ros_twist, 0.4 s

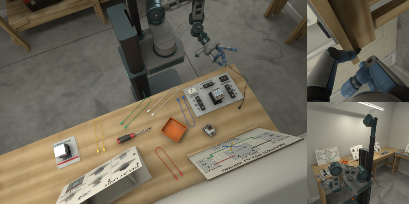R 364 -210 848, 29 -89 -35, 87 40 -29, 17, tips 0 -18 158, -24 0 99, 0 18 158, -126 0 136. Base. Camera -241 -755 1996, 8 38 -92, 92 -37 -7

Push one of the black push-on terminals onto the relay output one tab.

twist: {linear: {x: 0.003, y: -0.014, z: -0.004}, angular: {x: 0.00, y: 0.00, z: 0.00}}
gripper: {position: 0.018}
thumb: {thumb_x: 0.000, thumb_y: 0.000, thumb_z: 0.000}
index: {index_x: 0.000, index_y: 0.000, index_z: 0.000}
middle: {middle_x: 0.000, middle_y: 0.000, middle_z: 0.000}
ring: {ring_x: 0.000, ring_y: 0.000, ring_z: 0.000}
cmd_vel: {linear: {x: 0.000, y: 0.000}, angular: {z: 0.000}}
